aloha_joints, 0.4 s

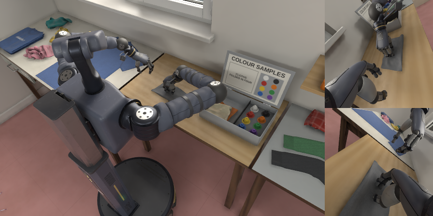R joints 84 25 -105 91 100 -39 -26, 504 16 17, -1 -2 -100, 11 99 -3, 20, tips 15 30 124, 24 66 126, 6 64 125, -10 40 66, -21 39 59. L joints 107 61 -120 111 102 -37 -15, 501 201 102, 0 -1 -100, -54 84 0, 46, tips 15 -16 124, 24 -77 125, 6 -77 125, -10 -41 65, -21 -39 59. Torso joints 603. Base. Camera -259 -649 1006, 47 47 -75, 61 -79 -11
[1.869, 1.058, -2.095, 1.935, 1.789, -0.639, -0.267, 0.48, 0.015, -0.016, 0.124, 0.024, -0.077, 0.125, 0.006, -0.077, 0.125, -0.010, -0.041, 0.065, -0.021, -0.039, 0.059, 1.472, 0.444, -1.832, 1.587, 1.741, -0.688, -0.445, 0.21, 0.015, 0.030, 0.124, 0.024, 0.066, 0.126, 0.006, 0.064, 0.125, -0.010, 0.040, 0.066, -0.021, 0.039, 0.059, 0.603, 0.000, 0.000, 0.000]

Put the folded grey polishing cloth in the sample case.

[1.868, 1.059, -2.094, 1.934, 1.790, -0.639, -0.268, 0.48, 0.015, -0.016, 0.124, 0.024, -0.077, 0.125, 0.006, -0.077, 0.125, -0.010, -0.041, 0.065, -0.021, -0.039, 0.059, 1.465, 0.479, -1.806, 1.604, 1.763, -0.682, -0.479, 0.30, 0.015, 0.024, 0.124, 0.024, 0.070, 0.125, 0.006, 0.069, 0.125, -0.010, 0.040, 0.066, -0.021, 0.039, 0.060, 0.603, 0.000, 0.000, 0.000]
